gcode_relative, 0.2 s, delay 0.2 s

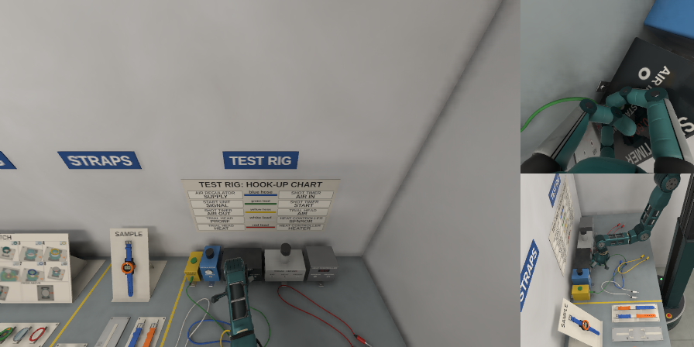R 503 86 829, 53 -5 -85, 84 -9 53, 19, tips 0 29 105, 6 4 129, -14 8 135. Base. Head 0 33. Camera 115 1 1668, 84 0 -54, 0 -100 0

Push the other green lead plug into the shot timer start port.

G91 G1 X0.6 Y1.0 Z-0.2 A0.0 B0.0 C0.0 S3.8
